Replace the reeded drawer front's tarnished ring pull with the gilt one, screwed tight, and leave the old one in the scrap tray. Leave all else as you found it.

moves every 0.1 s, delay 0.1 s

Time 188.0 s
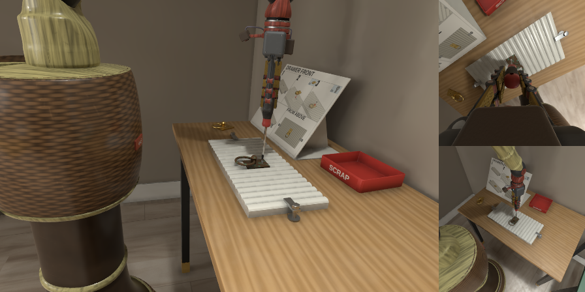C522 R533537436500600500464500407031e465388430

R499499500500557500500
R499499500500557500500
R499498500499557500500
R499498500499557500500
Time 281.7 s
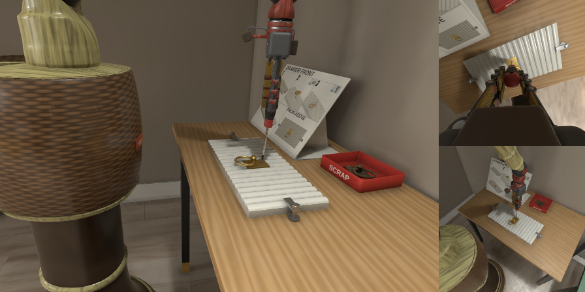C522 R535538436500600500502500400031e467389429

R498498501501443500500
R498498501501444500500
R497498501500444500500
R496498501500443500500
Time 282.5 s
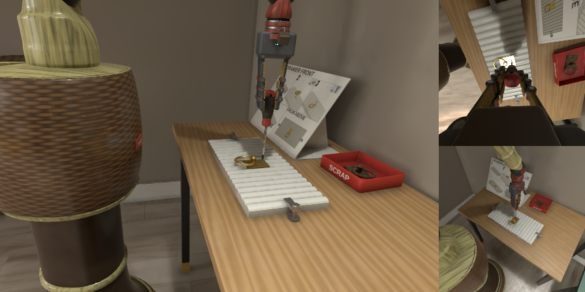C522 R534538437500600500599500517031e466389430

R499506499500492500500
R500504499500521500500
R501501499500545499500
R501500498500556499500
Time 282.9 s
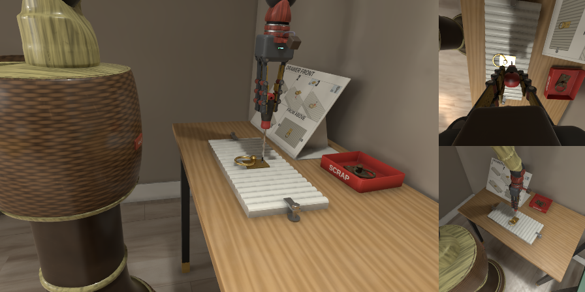C522 R534540437499600500595501531031e467390431

R501500498500557499500
R501500497500557500500
R501500497499558500500
R500500496499558500500
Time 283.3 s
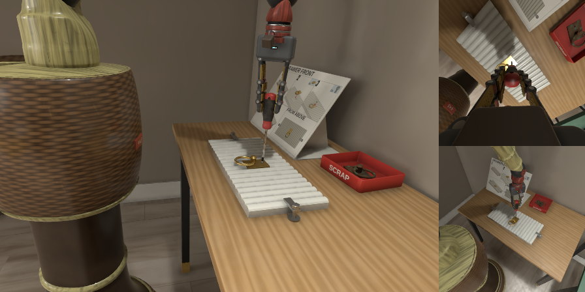C522 R535540437500600500587500451031e468390430

R499500496499558499500
R498500495499558499500
R498500495499558499500
R497500495499558500500
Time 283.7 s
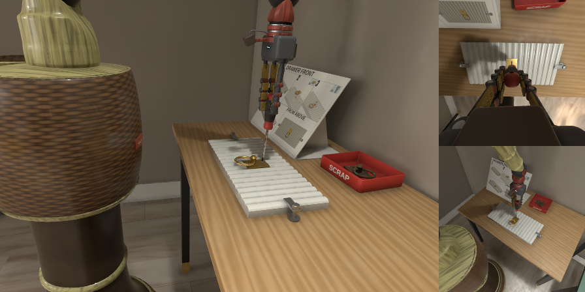C522 R535540436500600500519500402031e468390430

R497500496499558500500
R496500497499557500500
R495500497499557500500
R495500498499558500500
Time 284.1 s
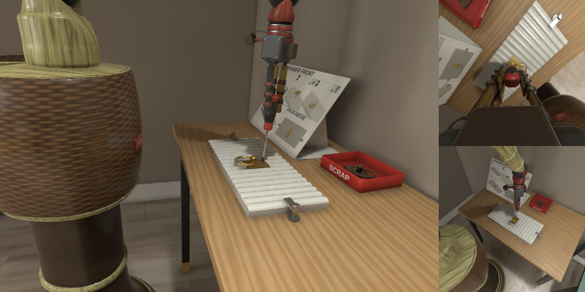C522 R535540435500600500438500422031e468390429

R495500498499558500500
R495500499500557500500
R495500499500557500500
R496500500500558500500
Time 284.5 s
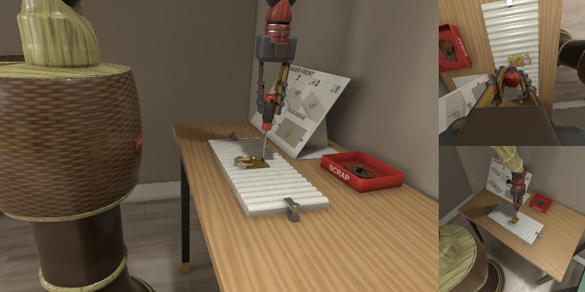C522 R534540434501600500400501496031e467390429

R496500501500558501500
R497500502500558501500
R497500502500554500500
R497500501500534500500
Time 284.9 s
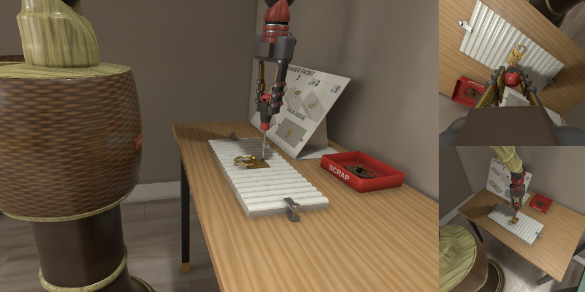C522 R533540435500600500432500574031e466390429

hold
hold
hold
R499495499
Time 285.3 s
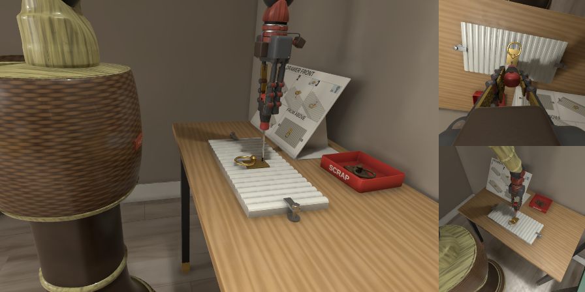C522 R532540435500600500457501590031e466389430

R499492499500496500500
R499492498500476500500
R499495497500455500500
R500498497501445500500
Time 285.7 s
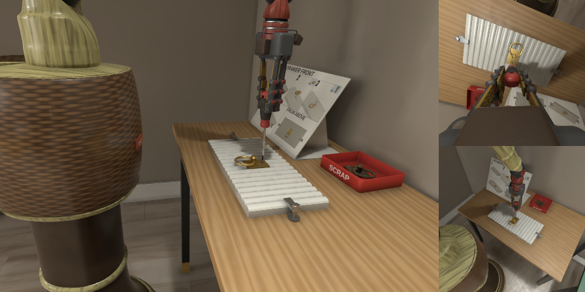C522 R532538435500600499436501577031e465388429

R501498497501443501500
R502498497500443501500
R502498498500444500500
R501498499501443500500
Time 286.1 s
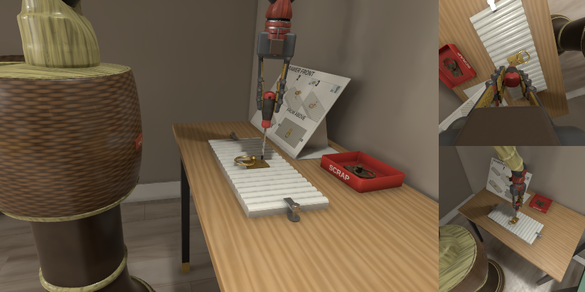C522 R533538434499600499400500502031e466389429

R501498500501443500500
R502498500501443500500
R502498500501443500500
R501498501500443500500
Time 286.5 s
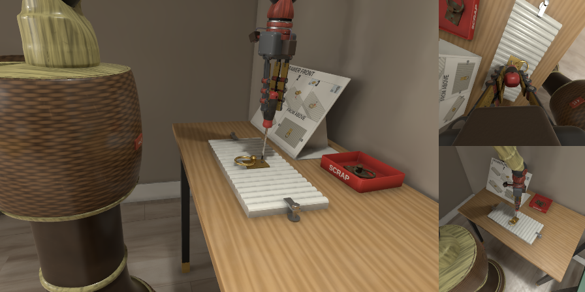C522 R535538435500600500433500426031e466389429

R500499502500443500500
R499499502501443500500
R499498501501443500500
R499498501501443500500
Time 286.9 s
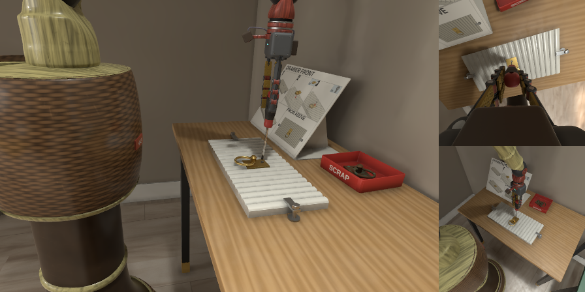C522 R535538436500600500513500401031e467390430

R498498502500443500500
R497498502500443500500
R497498501501443500500
R497498500501443500500
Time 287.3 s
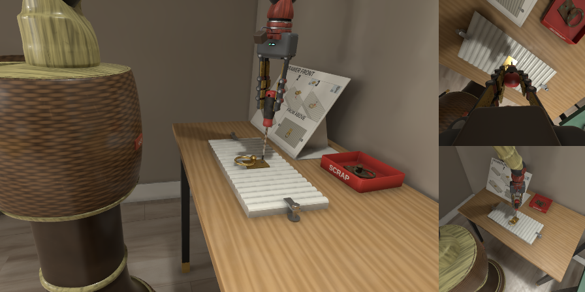C522 R535538437500600499583500445031e466389430

R496498500501443500500
R496498500500443500500
R496499499500447500500
R497503499501467500500
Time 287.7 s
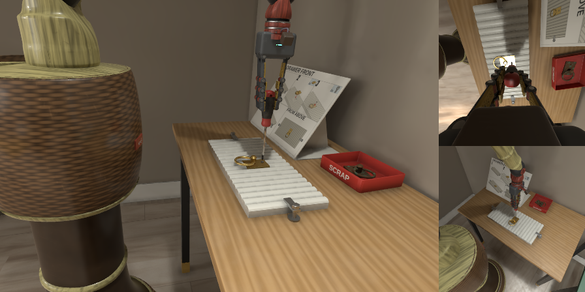C522 R534538437500600499596500527031e466389430

R499506499501492500500
R501504499500522499500
R501500499499545499500
R501500499500556499500
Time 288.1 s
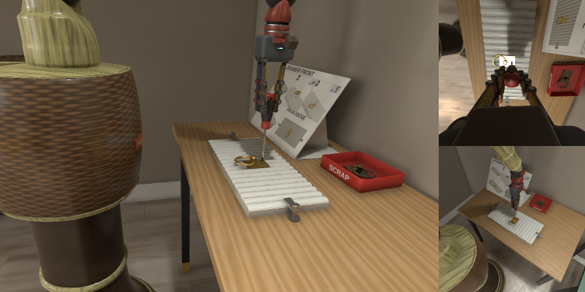C522 R534540437500600500598500522031e467390430

R502500498500558499500
R502500497500557500500
R501500496500557500500
R500500496499557499500
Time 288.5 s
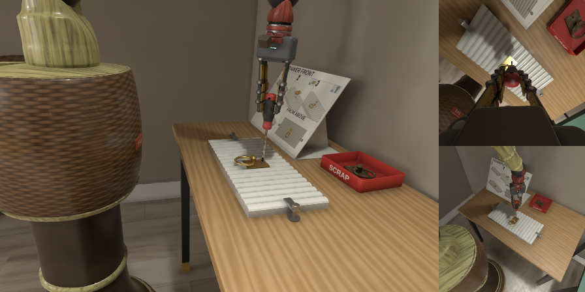C522 R535540437499600500581501441031e468391430

R499500496499557499500
R499500496499557499500
R498500496499558499500
R498500496499558500500
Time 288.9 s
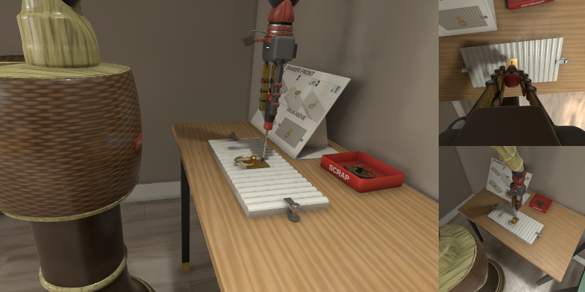C522 R535540436500600500508500400031e468391430

R497500496499557500500
R496500496499557500500
R496500497499557500500
R495500497499557500500
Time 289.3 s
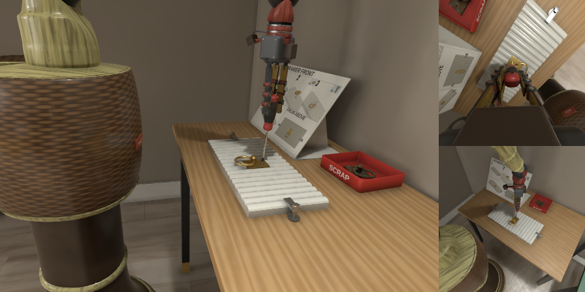C522 R535540435500600500422500437031e467390429

R495500498499557500500
R495500499499557500500
R495500500499557500500
R495500500499558500500
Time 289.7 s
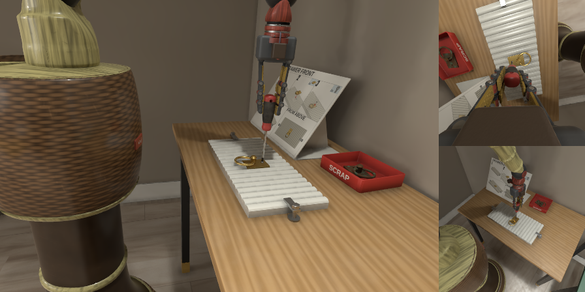C522 R533540434500600500400500507031e467390429

R496500500500558500500
R497500501500557500500
R497500501500553500500
R498500501500533500500
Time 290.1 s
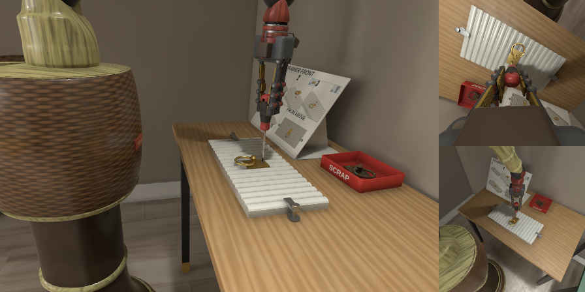C522 R532540435500600500440500580031e466390429

R498500500500512500500
hold
hold
R498495499
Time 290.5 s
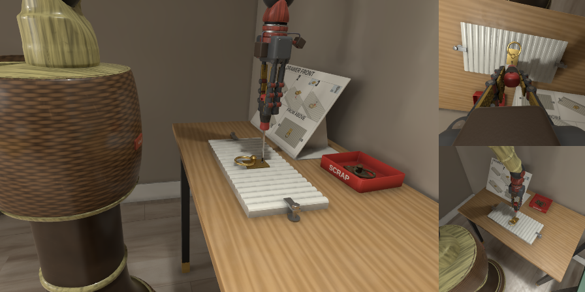C522 R532540435500600499457501590031e466390430

R498492499500496500500
R499492498500476501500
R500496497501455501500
R501498496501445500500
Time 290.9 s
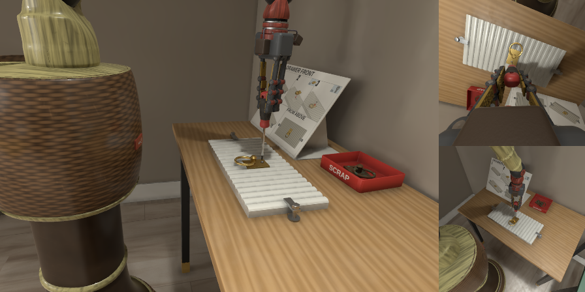C522 R532538435500600499436500577031e465389430

R501498497501443500500
R501498498500443500500
R502498499500443500500
R502498499501443500500
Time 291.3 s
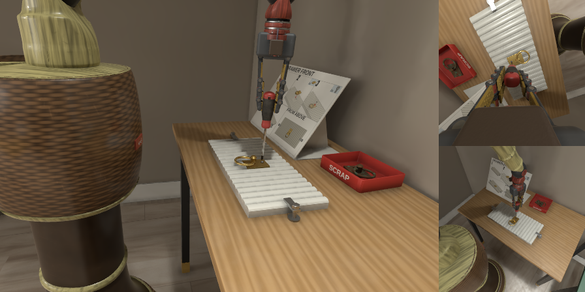C522 R533538434500600499400500503031e465389429

R502498499501443500500
R501498499501444500500
R501498500500444500500
R501498501500443500500
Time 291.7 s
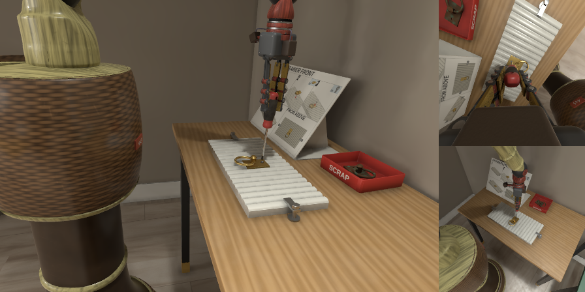C522 R534538434500600500432500427031e466390429

R501498502501443500500
R500498502501443500500
R499498502501443499500
R498498502500443499500
